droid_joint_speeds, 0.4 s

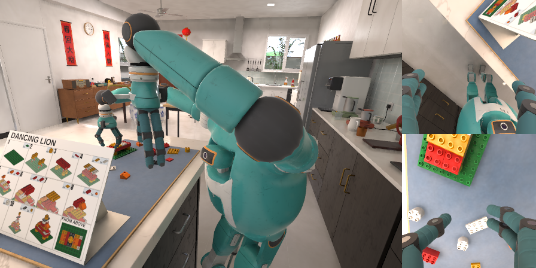R joints 96 89 -87 82 -75 86 42, 474 -483 110, -1 -2 -100, -87 50 0, 53, tips 0 -36 146, 12 34 147, -12 35 147. L joints 115 58 -58 92 -65 115 -22, 414 146 322, 0 0 -100, 0 -100 0, 126, tips 0 75 145, 12 -74 147, -12 -74 147. Torso joints 477. Base. Camera 506 598 502, -43 -85 -31, -90 44 4

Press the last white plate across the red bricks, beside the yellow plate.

[-0.09, -0.18, 0.04, 0.20, -0.06, -0.14, -0.31, 0.58, 0.000, 0.000, 0.000, 0.000, 0.000, 0.000, 0.000, 0.000, 0.000, 0.00, 0.00, 0.00, 0.00, 0.00, 0.00, 0.00, 0.00, 0.000, 0.000, 0.000, 0.000, 0.000, 0.000, 0.000, 0.000, 0.000, 0.000, 0.000, 0.000, 0.000]
